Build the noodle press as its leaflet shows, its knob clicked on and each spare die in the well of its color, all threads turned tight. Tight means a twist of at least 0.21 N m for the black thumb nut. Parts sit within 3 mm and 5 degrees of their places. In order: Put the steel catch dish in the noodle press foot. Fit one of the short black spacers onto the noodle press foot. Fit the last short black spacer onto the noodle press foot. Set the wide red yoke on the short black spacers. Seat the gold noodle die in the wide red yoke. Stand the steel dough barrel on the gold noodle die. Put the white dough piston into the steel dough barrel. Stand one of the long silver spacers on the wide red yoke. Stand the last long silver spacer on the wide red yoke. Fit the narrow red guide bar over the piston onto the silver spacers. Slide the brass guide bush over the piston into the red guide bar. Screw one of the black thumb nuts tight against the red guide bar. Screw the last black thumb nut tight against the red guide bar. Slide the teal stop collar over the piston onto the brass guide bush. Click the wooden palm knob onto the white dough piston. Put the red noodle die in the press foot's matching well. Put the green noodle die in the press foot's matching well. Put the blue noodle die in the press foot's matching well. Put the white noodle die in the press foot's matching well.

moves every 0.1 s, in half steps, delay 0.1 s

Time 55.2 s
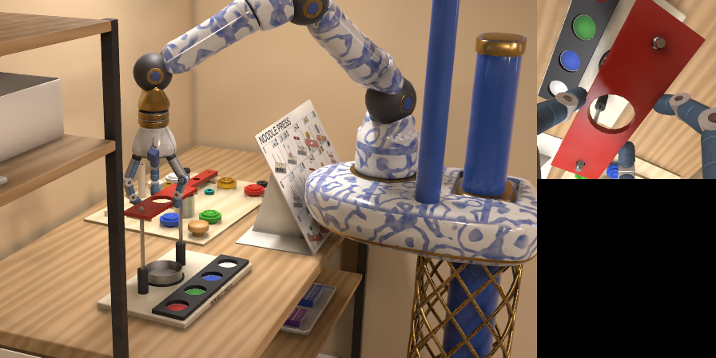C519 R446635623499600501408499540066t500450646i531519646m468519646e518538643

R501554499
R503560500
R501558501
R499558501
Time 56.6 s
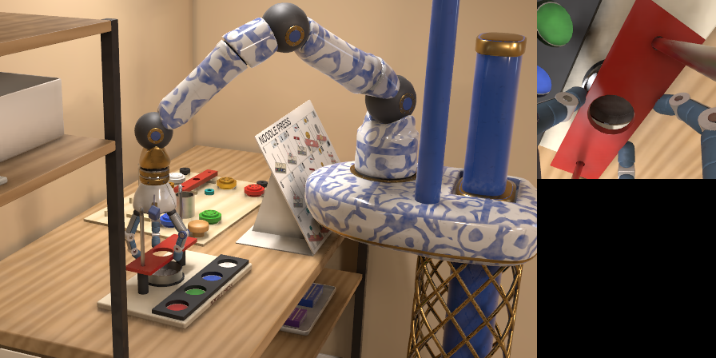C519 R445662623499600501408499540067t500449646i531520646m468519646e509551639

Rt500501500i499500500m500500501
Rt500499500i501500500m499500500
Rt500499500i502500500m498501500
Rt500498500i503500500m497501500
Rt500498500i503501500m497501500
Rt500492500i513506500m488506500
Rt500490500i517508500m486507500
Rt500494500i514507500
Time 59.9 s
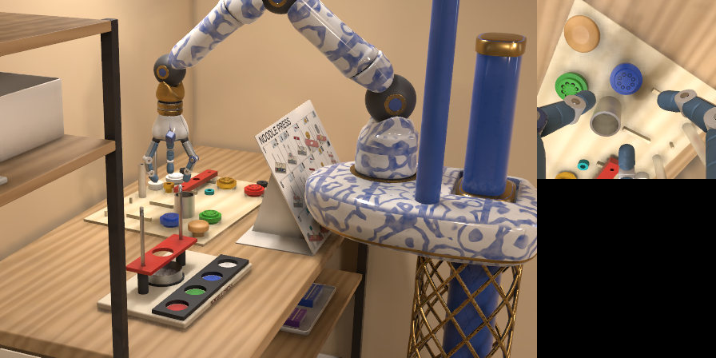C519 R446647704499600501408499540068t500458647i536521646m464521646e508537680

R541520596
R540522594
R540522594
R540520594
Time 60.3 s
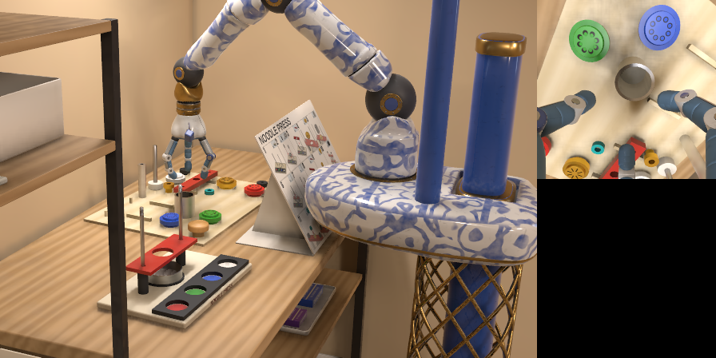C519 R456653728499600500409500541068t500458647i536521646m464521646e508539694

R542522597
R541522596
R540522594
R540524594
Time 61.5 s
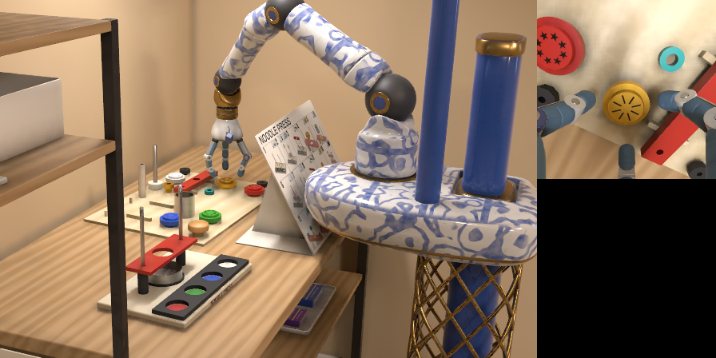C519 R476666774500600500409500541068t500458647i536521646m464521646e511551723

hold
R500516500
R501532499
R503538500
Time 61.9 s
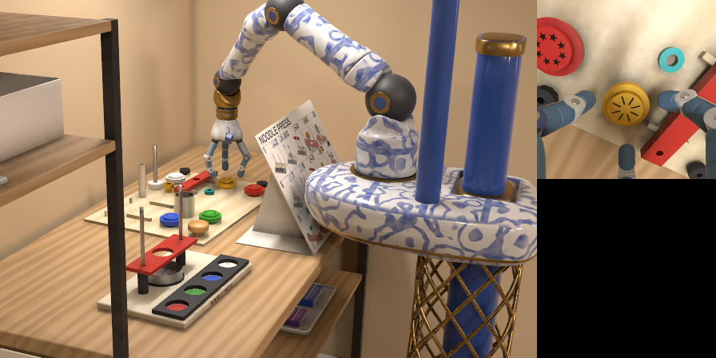C519 R476668774500600500409500541068t500458647i536521646m464521646e511552723

R503534500t500504499i498499500m502498500
R500522500t500506499i496498500m504497500
R500508500
Rt500504500i496498500m504498500
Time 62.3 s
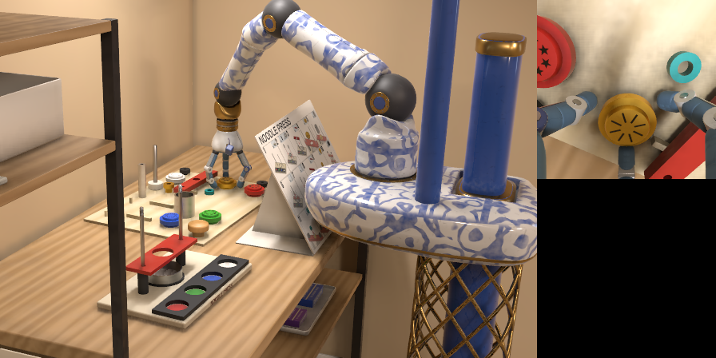C519 R476675774500600500409500541064t500461646i535520646m465520646e510557725

Rt500504500i496497500m504498500
R500500500t500504500i496497500m504498500
Rt500504500i496497500m500500501
Rt500499500i499500500m501500500
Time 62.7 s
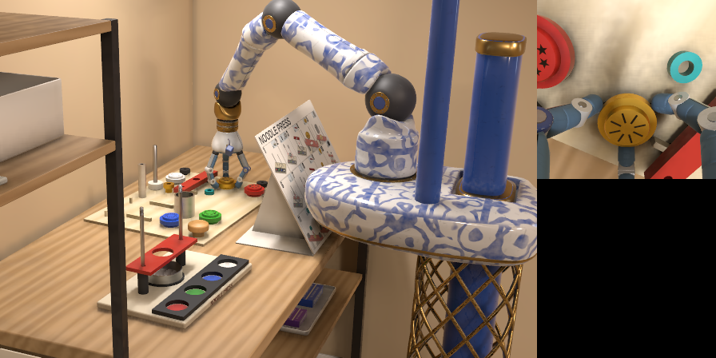C519 R476675774500600500409500541054t500466646i530517647m469518647e510557725

Rt500503499i495497498m506496498
Rt500508498i490494497m512493496
Rt500511497i486492495m515491495
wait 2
R500482500
R500462494500498500500e501476482
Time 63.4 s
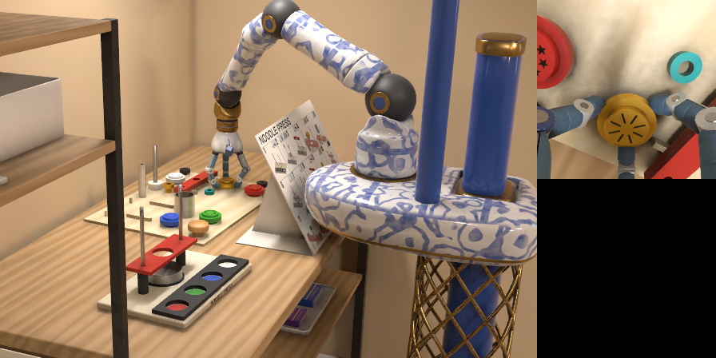C519 R476674774500600500409500541051t500468646i529517646m470517646e510556725

R494440475500494500500
R487424454500492500500
R482424435500488500500
R480432420499484499500
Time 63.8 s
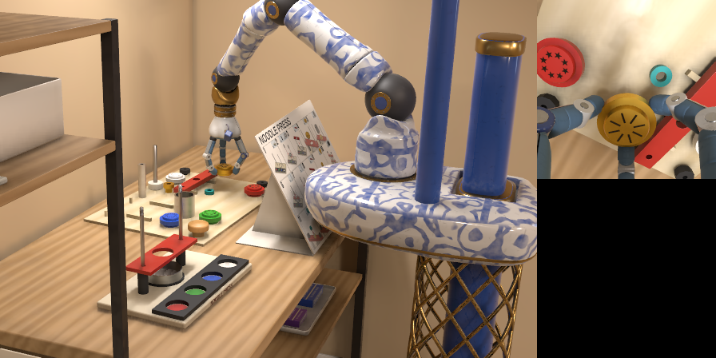C519 R474661767499600500407499536051t500467646i529516646m470517646e511548718

R479442410499482499500
R477448406499480499500
R477452403499480499500
R479456401500482500500
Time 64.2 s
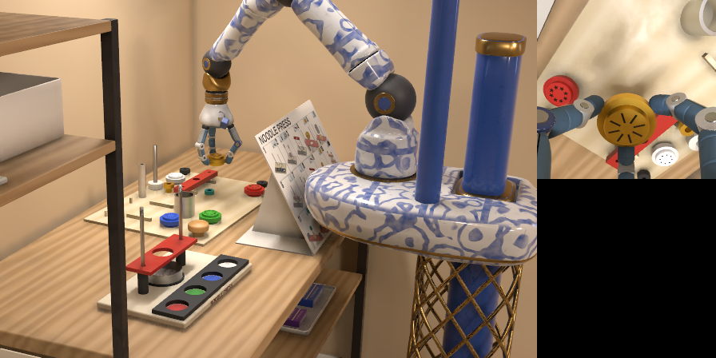C519 R469649747500600500403500522051t500467646i529516646m470517646e514536705

R479458401500480500500
R480458400499480499500
R482460398499480499500
R484462398499480499500
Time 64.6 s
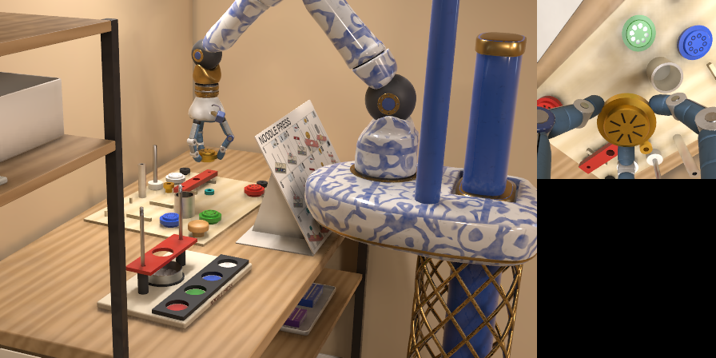C519 R465640724500600500400500508051t500467646i529516646m470517646e519528693

R484462401497480500500
R486462400497480500500
R489462400500480500500
R490462398500480500500
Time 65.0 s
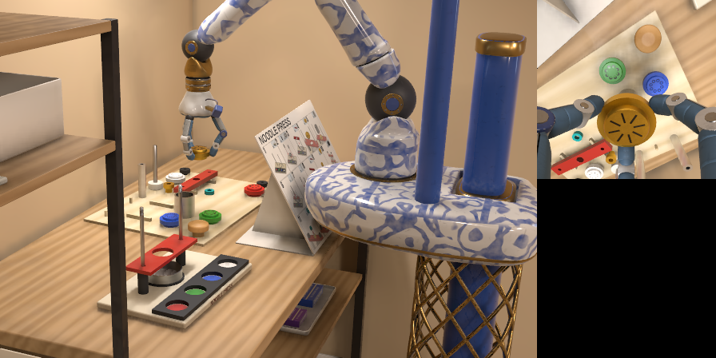C519 R461632702500600499400500492051t500467646i529516646m470517646e524523684

R490460398499482499500
R489460400497482500500
R489462397499480501500
R490462398500480500500
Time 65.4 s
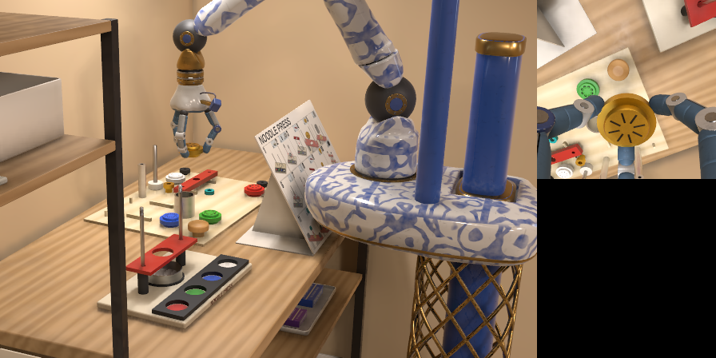C519 R458623676500600499403500475051t500467646i529516646m470517646e529520675

R489460400500480500500
R489460400497480500500e502502466
R489460400497480500500
R487464398499480501500
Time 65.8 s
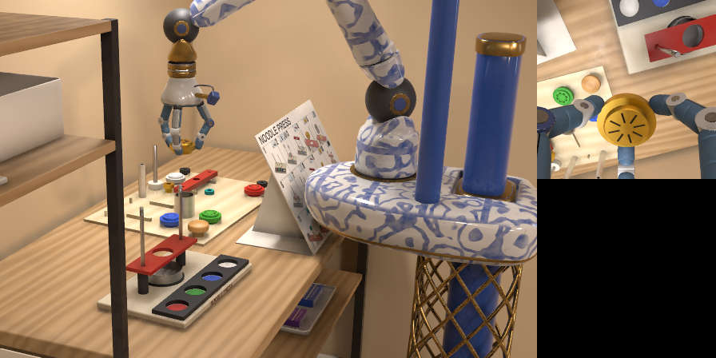C519 R456615657500600499407500463051t500467646i529516646m470517646e530520669

R484474398500480500500
R483490400500480500500
R483520414499484501500
R486550428497486500500
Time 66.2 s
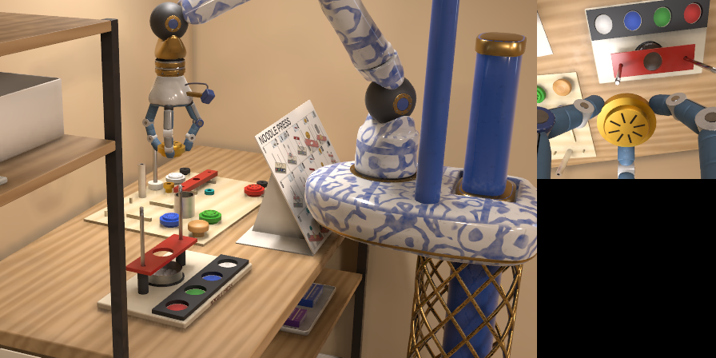C519 R453612634500600499414500449051t500467646i529516646m470517646e526523662

R488576446497488500500
R491594461499492501500
R495602476499496501500
R498604487499496501500
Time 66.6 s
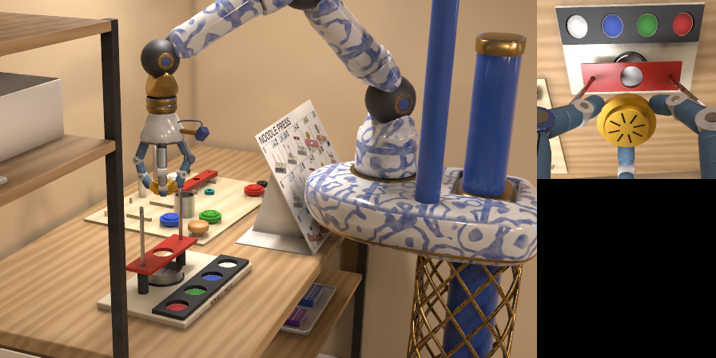C519 R450633623501600499418500443051t500467646i529516646m470517646e516534653

R499594496t500510497i488492496
R500580497
R501566499
R501554501
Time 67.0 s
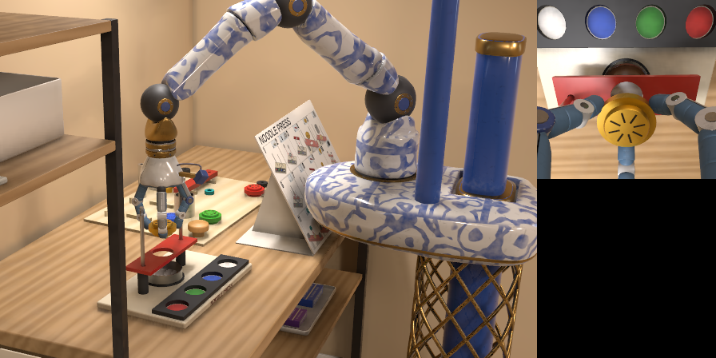C519 R450650621501600499419500442051t500467646i529516646m470517646e510540651

R501530501
hold
hold
hold
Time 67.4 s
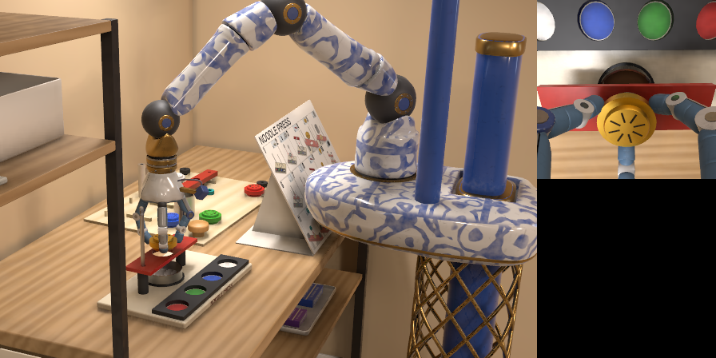C519 R450656621500600498419499442051t500467646i529516646m470517646e508544650

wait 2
R499500501i487493496m512491496
R496504501503500500500
R496506501
R499506499
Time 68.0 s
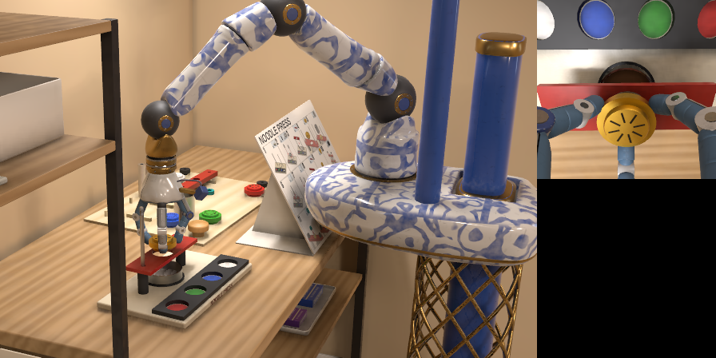C519 R449657622500600500419500442051t500467646i529516646m470516646e507545649

R501506501
R501508501
R500506500
hold
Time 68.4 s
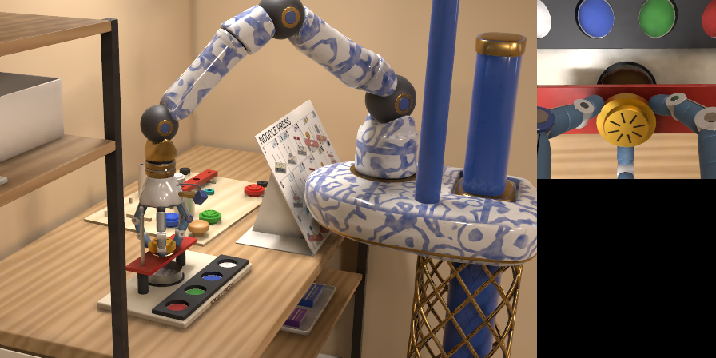C519 R449659622500600500419500442051t500467646i528516646m470516646e507546649

hold
hold
R501500501t500505498i494496498m507496498
Rt500499500i500499500m501500500
Ri501500500m499500500
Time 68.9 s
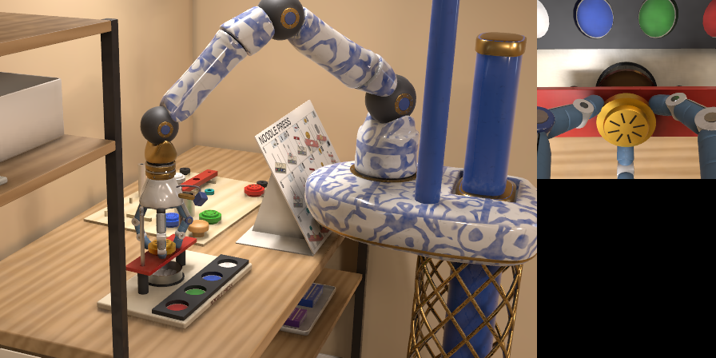C519 R449659622500600499419500442051t500467646i529516646m469516647e507546649

R500498500t500499500i502501500m499501500
Rt500498500m498501500
Rt500497500i502502500m498501500
Rt500494500i505503500m495503500
Ri505503500m496503500
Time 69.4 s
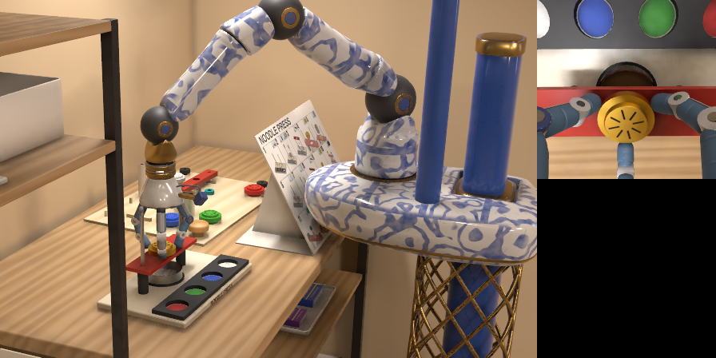C519 R449659622500600500419500442059t500462646i532518646m466518647e507546649

Rt500496500
hold
R500492500m500501500
R500476500
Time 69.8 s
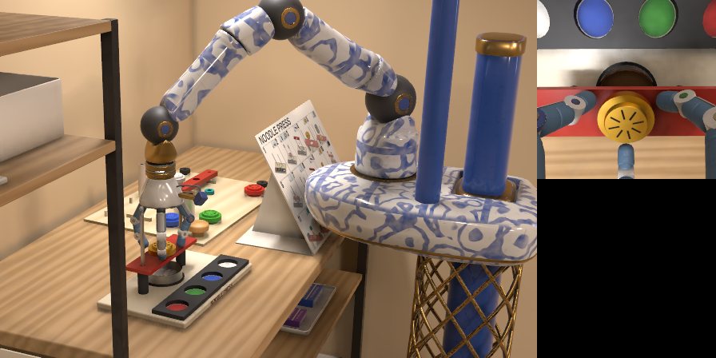C519 R449659622500600500419500442067t500459646i535520646m464520647e507546649

R500452503
R500428503
R499410504
R499400507
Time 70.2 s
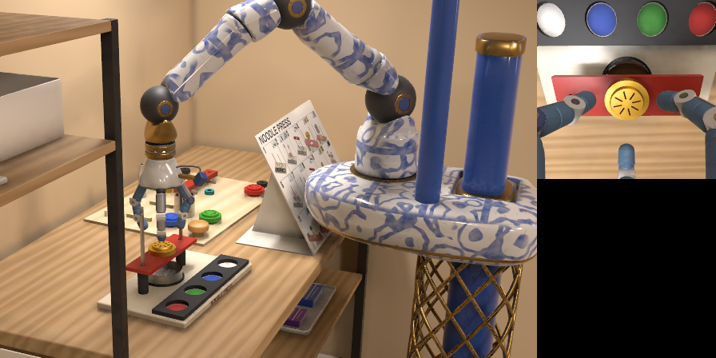C519 R449647622500600499419500442067t500459646i535521646m464521647e510541651

R499400516
R498400525
R495412540t500501500i498499500m502499499
R494432558t500505499i493496499m507496498
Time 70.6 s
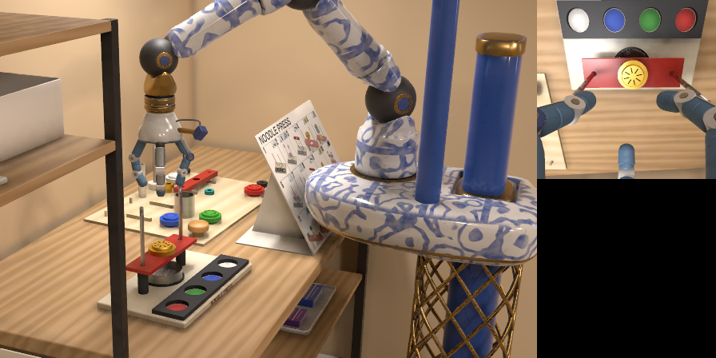C519 R449624626500600499419499442067t500459646i535520646m464521647e517532656

R494460575t500501500i498499500m502499500
R496486591t500506499i493496499m507496499e512484531
R497506600t500499501i503501501m498501501
R499522602
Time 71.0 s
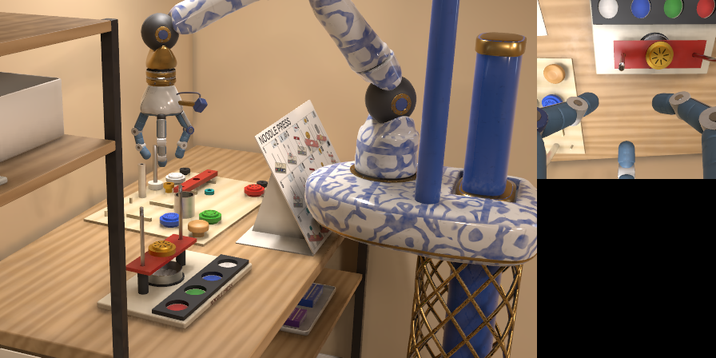C519 R448617644500600499419499442056t500463646i530518646m469518646e521527663

R500530600
R501536599
R503542598
R503544592i500501500
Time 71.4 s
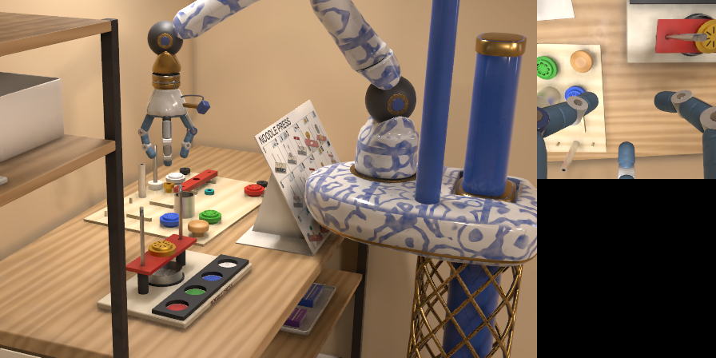C519 R448625666500600499419500442062t500461647i534519647m466519646e520526671

R503544592
R504548590
R507550590
R507552590
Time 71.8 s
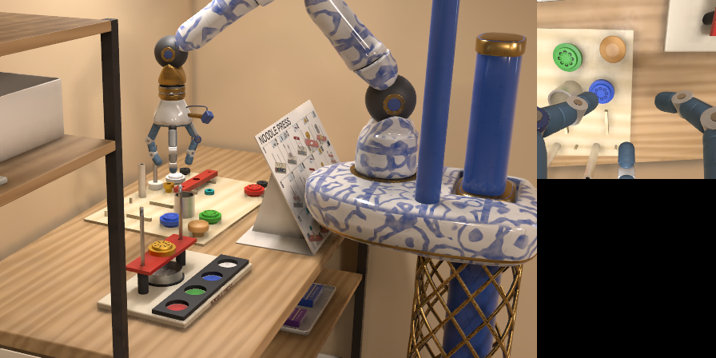C519 R449635687500600499419500442062t500461647i534520647m466520646e517528679

R507552588501498501500
R507554588
R507556585
R507556576
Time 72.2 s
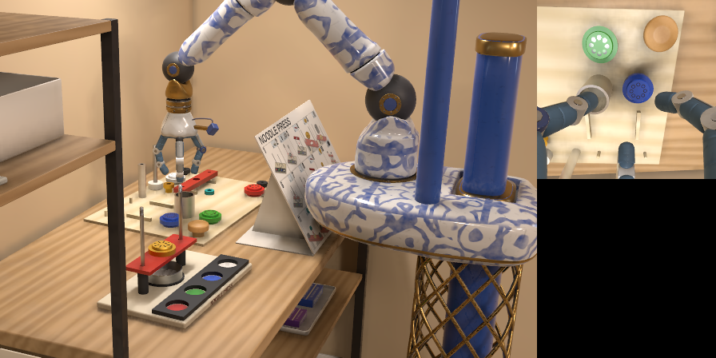C519 R451649709500600500419500441062t500461647i534520647m466520646e511535692

R505550558
R505540535
R503524517
hold
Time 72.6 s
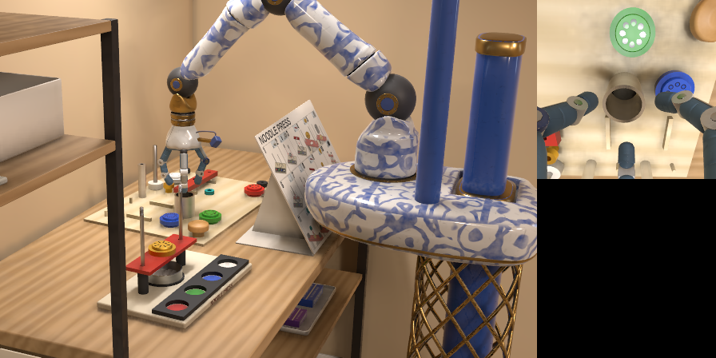C519 R451658718500600500419500441062t500461647i534520647m466520646e508539697

hold
R500500500
hold
R500508500
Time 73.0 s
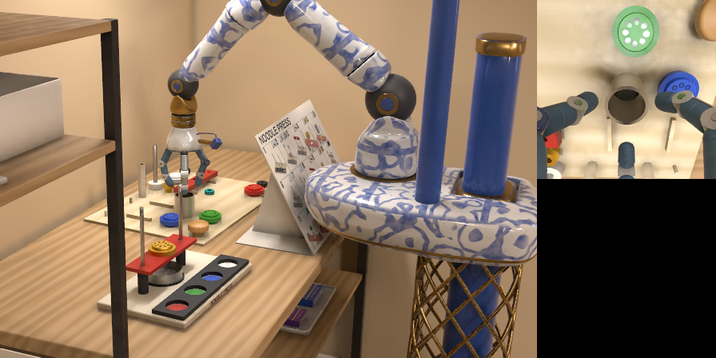C519 R452658718500600500419500441062t500461647i534520647m466520646e507540697

R500524500
R500534500
R501538499499502499500
R500530497t500505500i496497500m504498500
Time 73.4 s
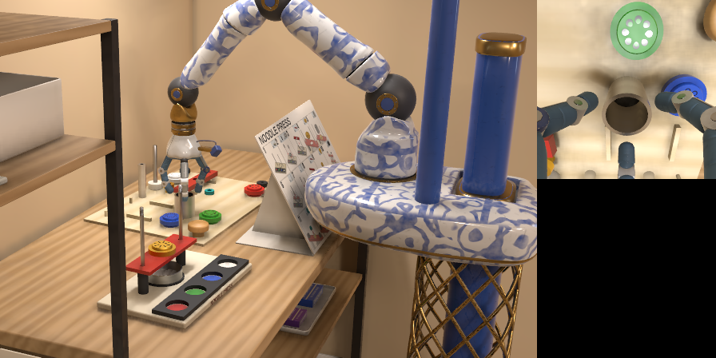C519 R452664718500600500419500441062t500461647i534520647m466520646e505543698

R500516500
R500504500t500505500i496497500m504498500e494502492
Rt500506500i495497500m504498500e496500490
Rt500505500i495498500m504498500
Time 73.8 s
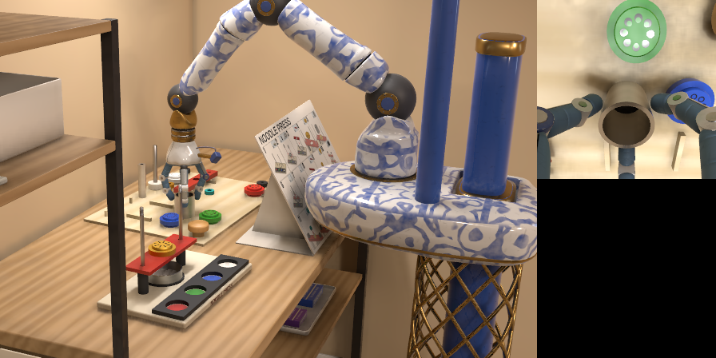C519 R452667718500600500419500442053t500466647i530517647m470518646e503545698

Rt500506500i495498500m504497500
Rt500500499i499500500m504497500
Rt500504499i496497499m503498499
Rt500509497i490493496m509495497
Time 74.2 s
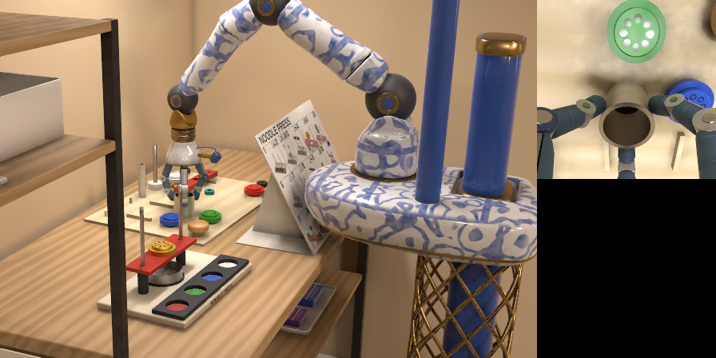C519 R452667718500600500419500442048t500468647i528517647m473516647e503545697

Rt500514495i484490493m515492494
Rt500515495i482489492m516491493
hold
Ri483489493
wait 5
R501480499
R500462494
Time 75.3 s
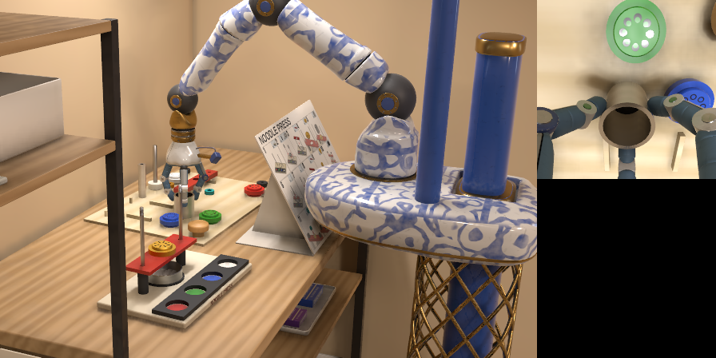C519 R452667718501600500419500442045t500470646i527516646m474516646e504544697

R497442475
R494430452
R492430434
R489434420
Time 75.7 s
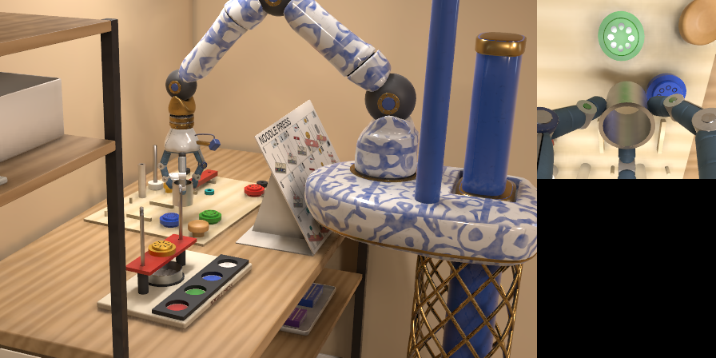C519 R451656712500600500419500442045t500470646i527516646m474516646e507538693

R486440411
R484444407
R485446410
R483444408
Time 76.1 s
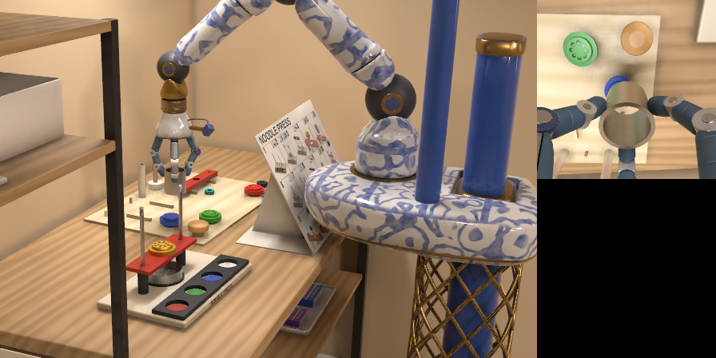C519 R448643693500600500419500442045t500470646i527516646m474516646e512532683

R483446408
R483448408
R485448410
R487450407
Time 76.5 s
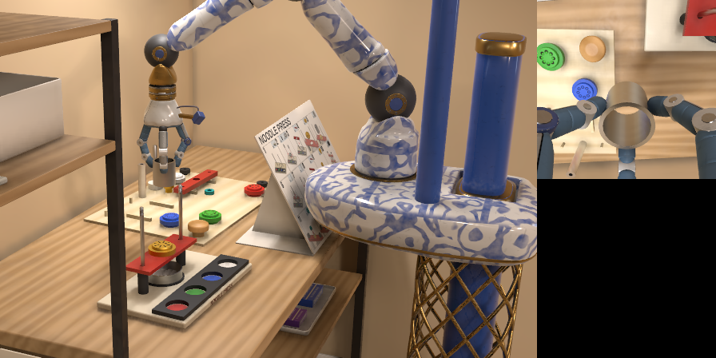C519 R444631672500600500419500442045t500470646i527516646m474516646e515529674

R493454404
R499456401
R508464402
R514474402
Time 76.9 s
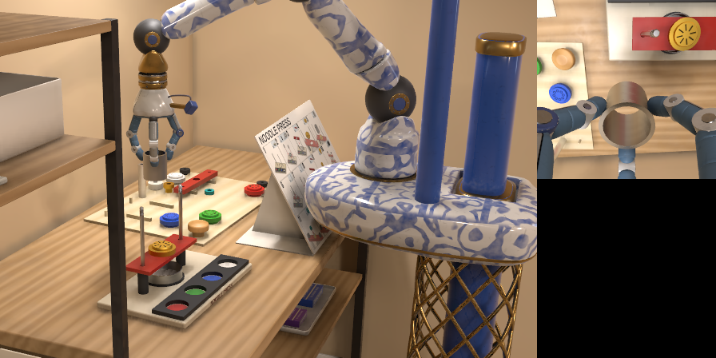C519 R442619648500600500419500442045t500470646i527516646m474516646e517529664

R520494405
R524518415
R523550430
R519576449
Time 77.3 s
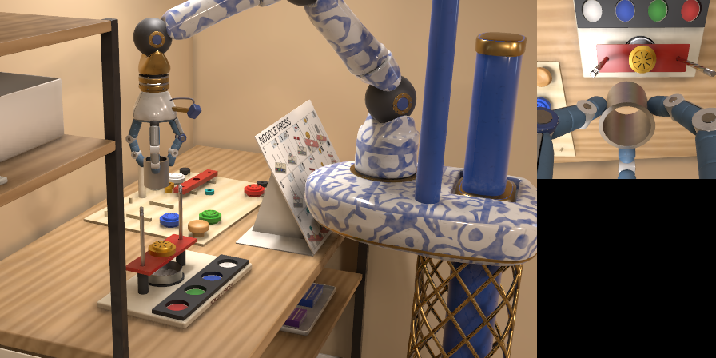C519 R446619630500600500419500442045t500470646i527516646m474516646e518530658

R512586470
R508582486
R504566493e483524483
R501546499i484488493e490518487
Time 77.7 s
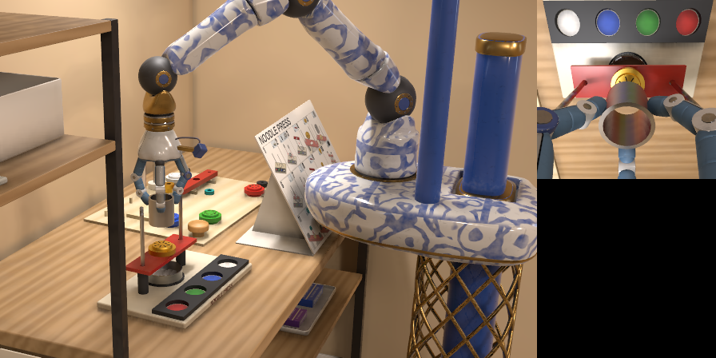C519 R449637622501600500419500442045t500470646i527516646m474516646e514536652

R501522501
R501504501
hold
hold
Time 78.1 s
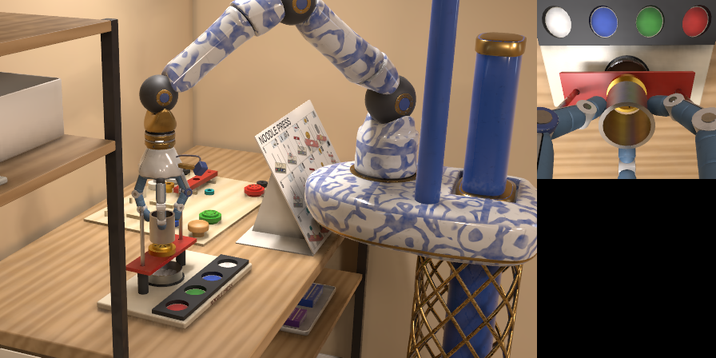C519 R449644622500600499419500442045t500470646i527515646m474516646e512539651

R500498500
R499502501499500499500
R499506501
R499508501
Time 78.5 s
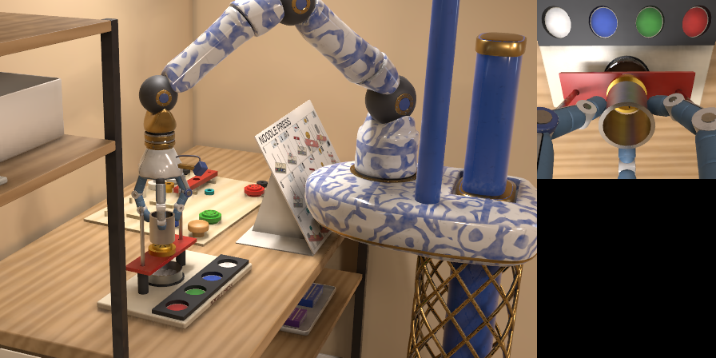C519 R449644622501600499419500442045t500470646i527515646m474516646e512539651

R500508500
R500508500
R500508500
R500508500
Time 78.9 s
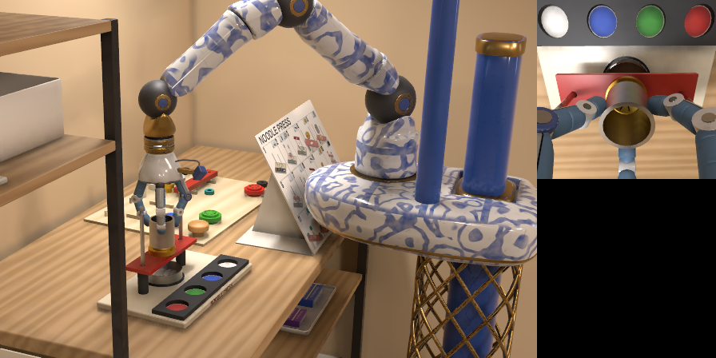C519 R449647622501600499419500442045t500470646i527515646m474516646e511540651

R501508501
hold
hold
R500500500t500510497i487491495m511492496
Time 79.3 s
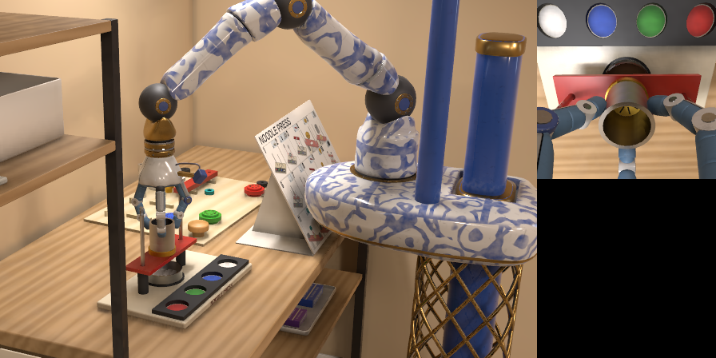C519 R449648622501600499419500442045t500470646i527515646m474516646e510541650

Rt500504499i495497499m504497499
Rt500499500i501500500m499500500
Rt500499500i501501500m499501500
Rt500498500i502501500m499501500
Rt500498500i502501500m498501500
Rt500494500i505503500m495503500
Rt500493500i505503500m494503500
Rt500495500
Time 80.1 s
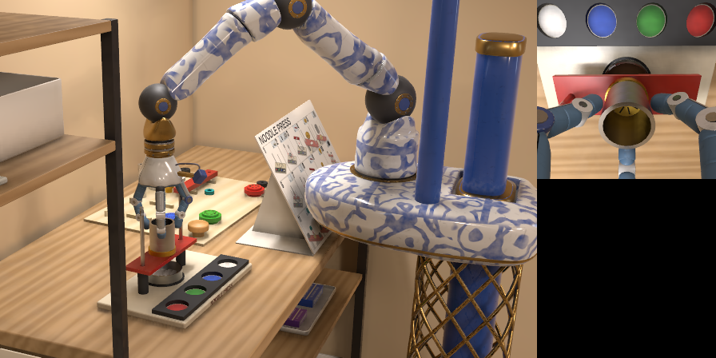C519 R449648622501600499419500442055t500464647i531518647m470518646e510541650

hold
R500496500
R500482500m499500500
R499462501
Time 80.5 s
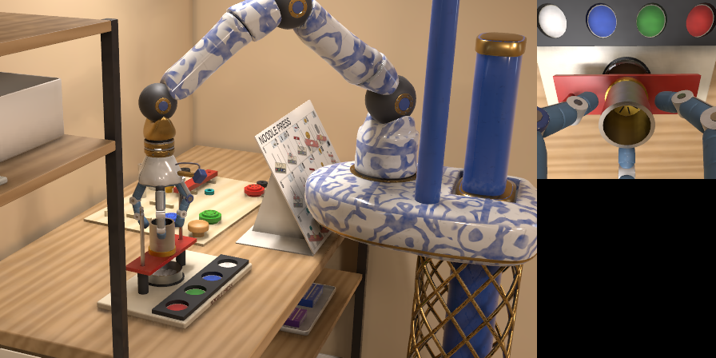C519 R449648622501600499419500442062t500461647i534520647m467520646e510541650

R499436504
R499414510
R496404524
R492406540t500503500i497498500m502499500
